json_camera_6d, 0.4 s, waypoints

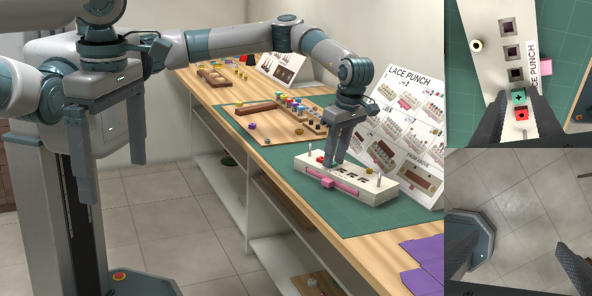R -163 40 704, 0 92 39, -35 37 -86, 128. L 306 35 1270, -9 86 50, -80 23 -55, 38. Base. Camera 1382, 0 -92 -39
{"right": {"position": [-0.163, 0.040, 0.704], "rotation": [0.936, 0.139, -0.322, -0.351, 0.366, -0.862], "gripper": 0.128}, "left": {"position": [0.306, 0.035, 1.270], "rotation": [0.587, 0.452, -0.671, -0.804, 0.229, -0.549], "gripper": 0.038}, "base": [0.000, 0.000, 0.000]}

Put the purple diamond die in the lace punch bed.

{"right": {"position": [-0.163, 0.040, 0.704], "rotation": [0.936, 0.138, -0.323, -0.351, 0.365, -0.862], "gripper": 0.128}, "left": {"position": [0.303, 0.011, 1.263], "rotation": [0.587, 0.451, -0.672, -0.804, 0.230, -0.549], "gripper": 0.038}, "base": [0.000, 0.000, 0.000]}
